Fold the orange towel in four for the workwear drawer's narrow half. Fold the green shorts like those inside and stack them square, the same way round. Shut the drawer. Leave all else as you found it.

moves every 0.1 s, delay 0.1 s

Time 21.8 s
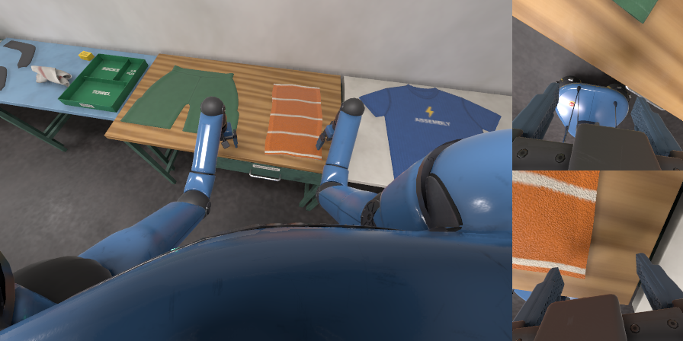C565 R580682367500600500598500520094e557645294 L460674361500600500598500519094e447639285

hold
R500497500 L500497500
R500490500e500491500 L500490500e500491500
R500482500e500482500 L500482500e500482500
R500476500e500478500 L500476499e500478500
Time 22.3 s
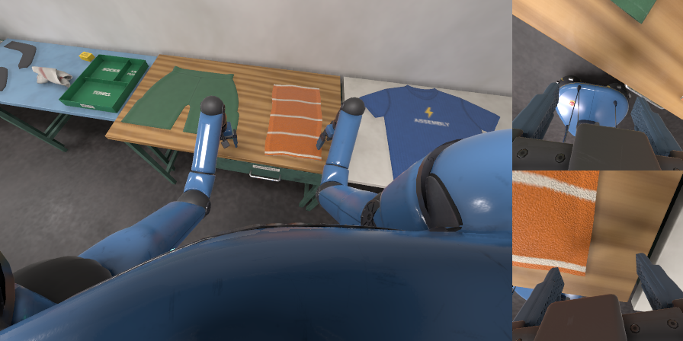C565 R580682367500600500598500520094e557646294 L460673361500600500598500519094e447640285

R500476499e500479500 L500476499e500479500
R500478499e500480500 L500478500e500479500
R500485500e499480499 L500485500e500481499
R500493500e499488499 L500493500e500489498
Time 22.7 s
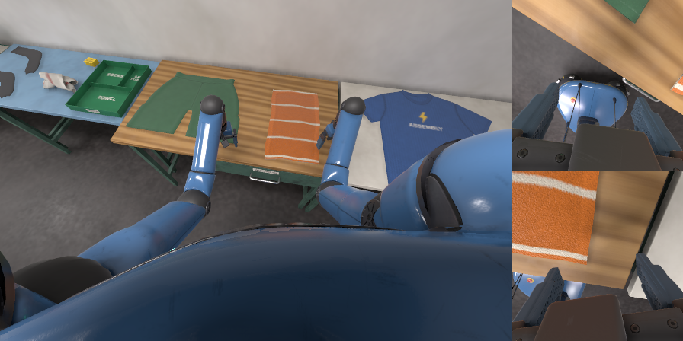C565 R580681368500600500598500520094e557646295 L460673361500600500598500519094e447640286

hold
hold
hold
hold
hold
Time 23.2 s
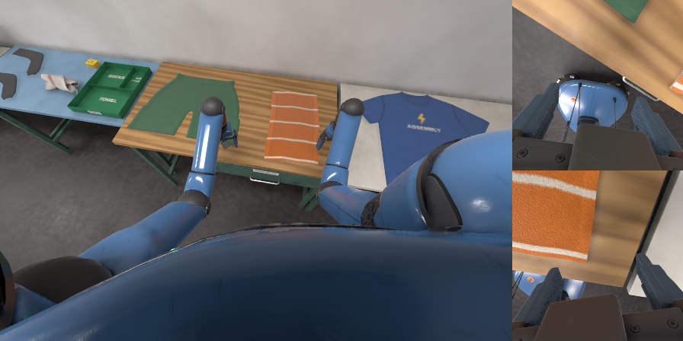C565 R580682367500600500598500520094e557645294 L460674361500600500598500519094e447639285

B502501497
B506502492
B510504486
B513505480
B517507474
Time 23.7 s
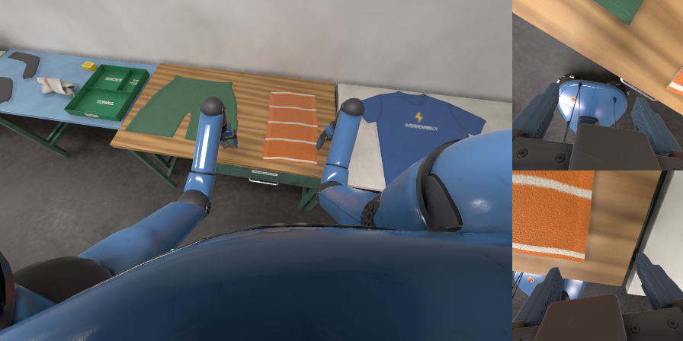C565 R580682368500600500598500520094e556645295 L460674361500600500598500519094e447639286

B521508470
B524509465
B527509461
B529510457
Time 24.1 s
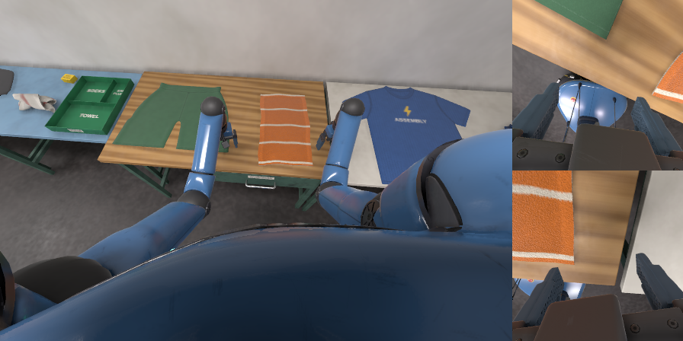C565 R580682368500600500598500520094e557645294 L460674361500600500598500519094e447639286

B531511454
B533512451
L500500500 B535512449
B536512448
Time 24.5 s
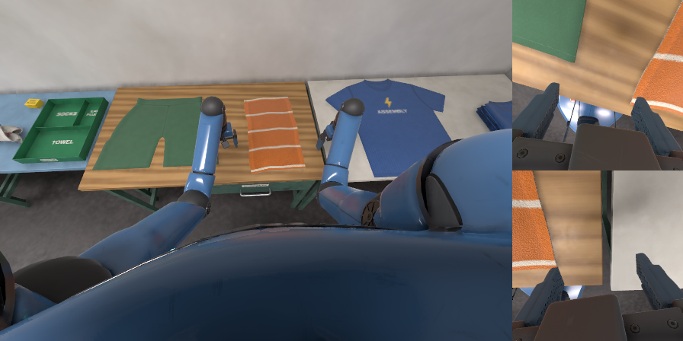C565 R580682368500600500598500520094e557645294 L460674361500600500598500519094e447639286

B536512447
B536513447
B536513447
B535512449
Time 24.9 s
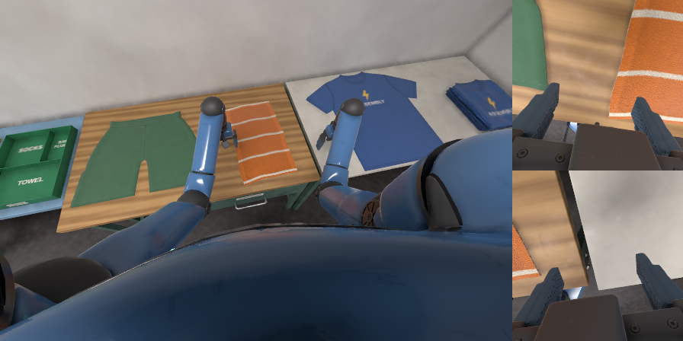C565 R580682367500600500598500520094e557645294 L460674361500600500598500519094e448639285

B534511451
R500500500 B532511453
B529511456
B527510460
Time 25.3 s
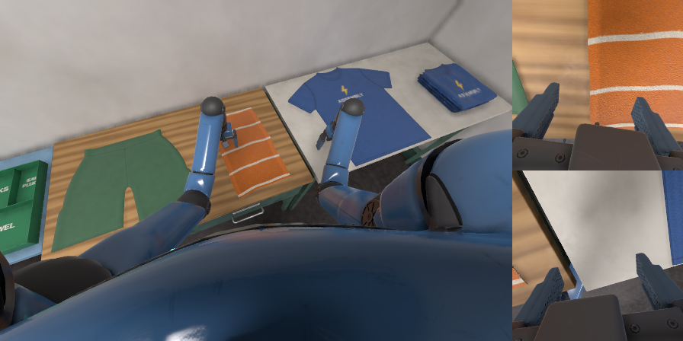C565 R580682367500600500598500520094e557645294 L460674361500600500598500519094e448639285

B524509465
B521508469
B517507474
B514505479
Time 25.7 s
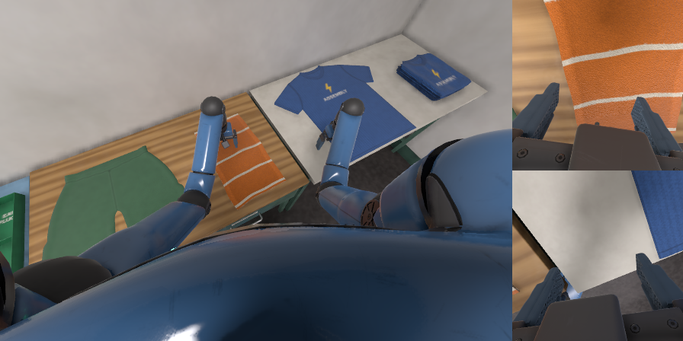C565 R580682367500600500598500520094e557645294 L460674361500600500598500519094e448639285

B510504485
B506502491
B503501496
hold
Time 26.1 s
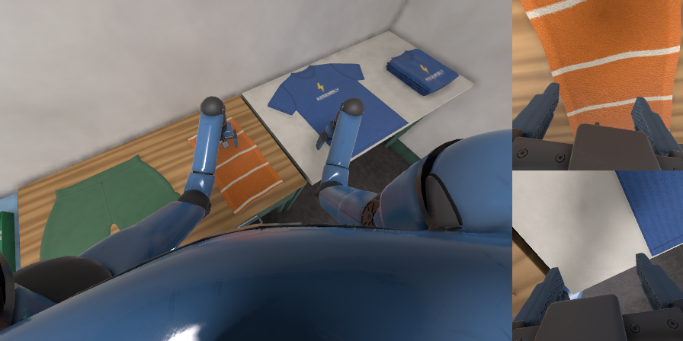C565 R580683367500600500598500520094e557645294 L460674361500600500598500519094e447639285

hold
hold
hold
hold
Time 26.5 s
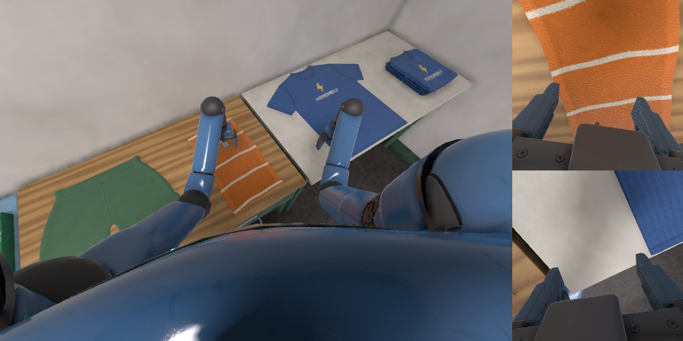C565 R580682368500600500598500520094e557645294 L460674361500600500598500519094e447639286

R498500498500498500500 L501501498500501500500
R495501496500495500496 L501502494500503500496
R490502494500491500500 L502503490500506500500
R487503492500488500493 L504504486500508500493
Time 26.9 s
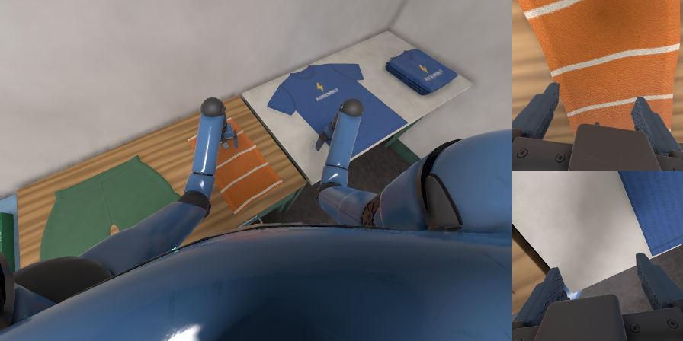C565 R579683367500600500597500523094e556645293 L460674360500600500598500517094e447639284

R484504489500486500500 L505506483500509500500
R483504488500485500500 L504507482500510500497
R482505488500484500500 L504507482500510500500
R482505489500483500500 L505507482500510500497
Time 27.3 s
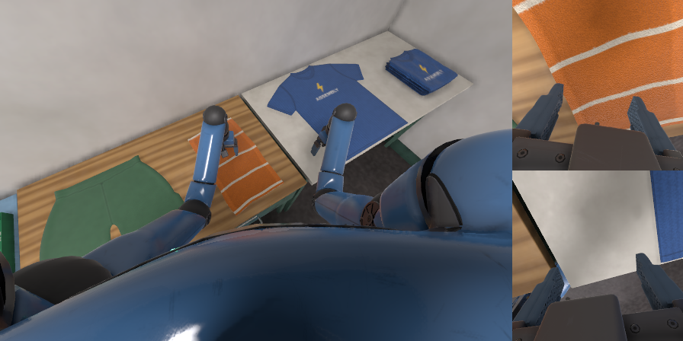C565 R572684363500600500591500542094e553648288 L462677353500600500600500504084e447643278

R482505489500483500500 L505508481500511500500
R482505488500484500490 L505508481500511500496
R482504488500484501500 L505507482500510500500
R482504488500484501497 L505507482500510500497
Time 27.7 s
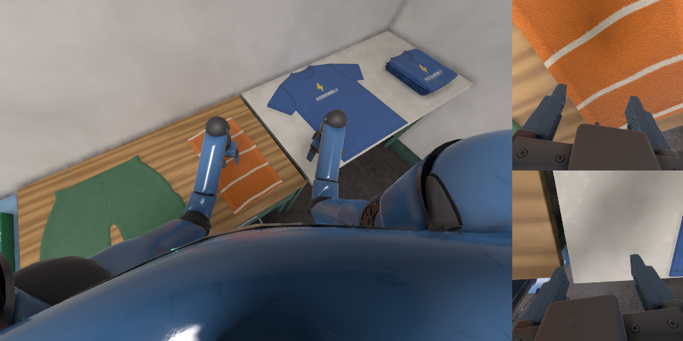C565 R564687358501600500577499564077e550650282 L464680345500600500599500488077e447647270

R482505489500484500500 L505507482499510500500
R483505489500484500497 L504507482499510500497
R483505489500484500500 L504507482500511500500
R482505489500483500496 L505508481500511500496
